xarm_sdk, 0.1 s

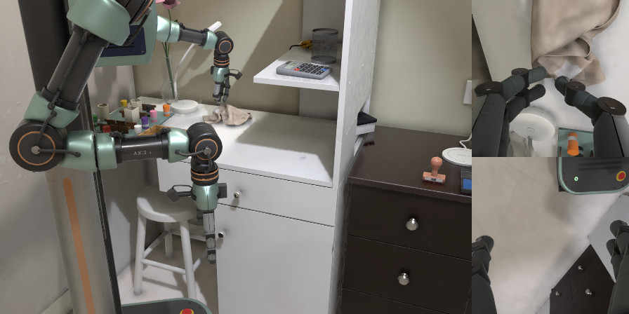R 204 -259 816, 0 0 -100, 0 100 0, 126, tips 0 -75 146, 12 74 147, -12 74 147. L 349 647 833, -4 19 -98, -53 -84 -14, 9, tips 0 14 146, 12 -13 146, -12 -13 146. Base. Camera 135 -1198 1462, 13 89 -43, 99 -15 -2
right.set_servo_cartesian([204.1, -259.5, 816.0, -180.0, -0.1, 180.0])
right.set_gripper_position(850)
right.move_thumb(0.0, -74.9, 145.6)
right.move_index(11.5, 73.6, 146.7)
right.move_middle(-11.5, 73.6, 146.7)
left.set_servo_cartesian([349.0, 647.2, 833.2, -171.8, 7.4, -31.0])
left.set_gripper_position(63)
left.move_thumb(0.0, 13.7, 145.6)
left.move_index(11.5, -12.6, 146.3)
left.move_middle(-11.5, -12.8, 146.3)
base.move(0.0, 0.0, 0.0)

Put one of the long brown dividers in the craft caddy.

right.set_servo_cartesian([203.3, -259.4, 816.3, -180.0, 0.0, 180.0])
left.set_servo_cartesian([307.6, 627.0, 826.8, -172.2, 6.1, -30.7])
left.set_gripper_position(65)
left.move_thumb(0.0, 14.0, 145.0)
left.move_index(11.5, -13.0, 146.4)
left.move_middle(-11.5, -13.1, 146.5)
